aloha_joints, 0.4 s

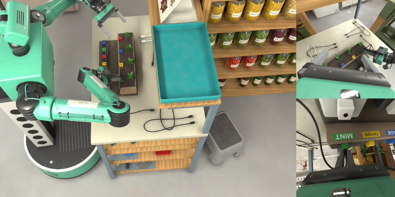R joints 90 17 -116 134 -162 95 -64, 476 -3 123, 83 16 -53, -18 98 0, 11. L joints 53 55 -28 134 -103 82 17, 504 194 315, 54 -50 -68, -72 -69 -6, 110. Torso joints 607. Base. Camera 512 -987 1649, 6 47 -88, 99 -15 -1
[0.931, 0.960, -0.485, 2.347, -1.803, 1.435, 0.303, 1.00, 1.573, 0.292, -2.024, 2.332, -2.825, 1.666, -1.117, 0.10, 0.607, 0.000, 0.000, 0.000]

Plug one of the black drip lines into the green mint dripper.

[0.934, 0.962, -0.482, 2.350, -1.799, 1.437, 0.306, 1.00, 1.590, 0.303, -1.997, 2.336, -2.759, 1.634, -1.142, 0.00, 0.606, 0.000, 0.000, 0.000]
